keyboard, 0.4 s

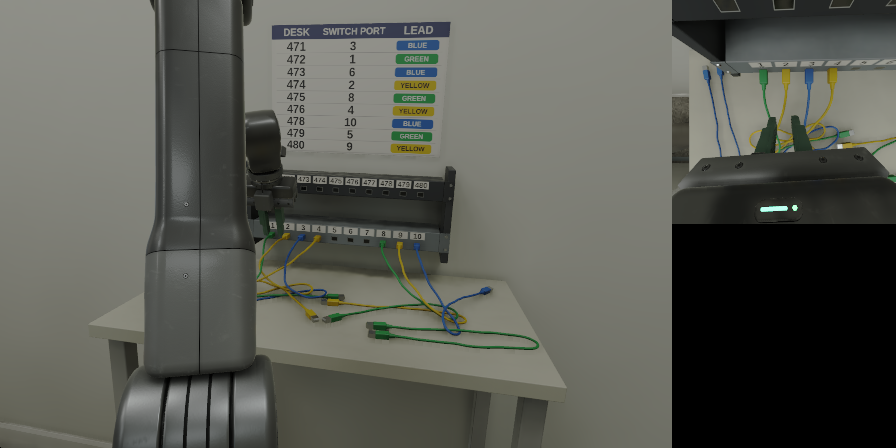R -129 210 869, 5 92 39, 99 0 -12, 20. Base. Camera 1144, 1 22 98, 100 -3 0

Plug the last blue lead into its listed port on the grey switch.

> a90 f19 w38 i1 q4
